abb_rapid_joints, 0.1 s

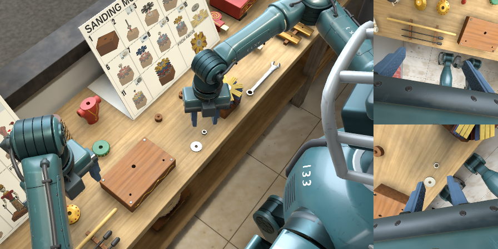R joints 100 25 -102 103 -82 81 -61, 423 -62 84, 0 -1 -100, -68 -73 1, 43. L joints 111 60 -86 95 103 -111 38, 442 332 254, 0 0 -100, 0 -100 0, 110. Torso joints 255. Base. Camera 93 438 952, 34 -44 -83, -77 -63 2
T_ROB_R: MoveAbsJ [100.3,25.4,-101.7,103.3,-82.5,81.4,-60.6], vmax, fine, tool0;
T_ROB_R: g_MoveTo 42.8;
T_ROB_L: MoveAbsJ [110.8,60.2,-86.2,95.4,103.0,-110.6,38.0], vmax, fine, tool0;
T_ROB_L: g_MoveTo 110.0;
Set_torso [254.7];
Set_base [0.0,0.0,0.0];

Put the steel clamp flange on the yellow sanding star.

T_ROB_R: MoveAbsJ [97.4,20.5,-104.2,101.2,-85.2,77.3,-56.3], vmax, fine, tool0;
T_ROB_L: MoveAbsJ [110.8,60.3,-86.2,95.5,103.0,-110.6,38.0], vmax, fine, tool0;
Set_base [-0.2,0.0,0.0];
